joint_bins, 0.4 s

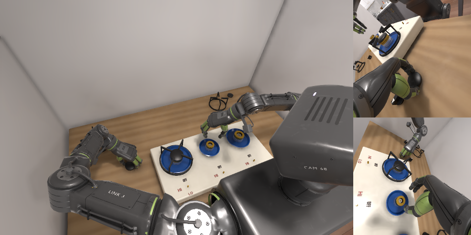R joints 78 44 -73 132 73 -70 28, 356 -42 171, -1 0 -100, 50 86 -1, 47, tips 15 16 125, 24 78 125, 6 78 125, -10 40 66, -21 39 60. L joints 91 55 -119 74 136 -77 -117, 430 336 17, 0 0 -100, 50 86 0, 43, tips 15 -19 124, 23 -77 125, 6 -76 125, -10 -40 61, -21 -40 55. Torso joints 451. Base. Camera -8 299 799, 61 -27 -74, -37 -93 3

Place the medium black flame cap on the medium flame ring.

127 128 129 128 128 128 128 125 128 128 128 128 128 128 128 128 128 128 128 128 128 128 128 144 133 125 137 129 120 137 75 128 128 128 129 128 129 128 128 128 128 127 125 127 127 125 128 128 128 128
